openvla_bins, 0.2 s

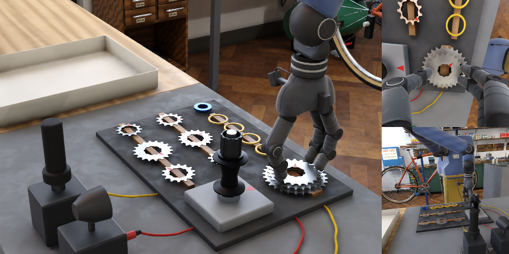R 193 65 1112, -1 88 47, 83 -26 50, 60, tips 0 -41 176, 15 43 178, -15 40 177. Camera 630, 1 -88 -47

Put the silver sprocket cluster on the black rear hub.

128 126 127 128 128 128 75 128 130 128 128 127 128 128 127 128
